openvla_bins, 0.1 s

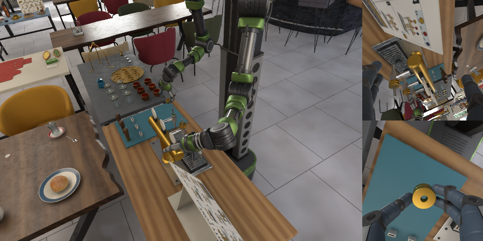R -89 -140 1521, 12 75 65, 87 24 -44, 29, tips 0 -23 144, 12 23 146, -12 23 147. L 7 131 931, -29 39 87, -96 -13 -26, 126, tips 0 75 146, 12 -74 147, -12 -74 147. Base. Camera 1003, -8 -75 -66

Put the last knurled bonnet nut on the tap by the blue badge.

129 129 116 127 118 118 28 128 128 128 128 127 128 128 128 128 128 128 128 128 128 128 255 128 128 128 128 128 128 128 128 128 128 128 128
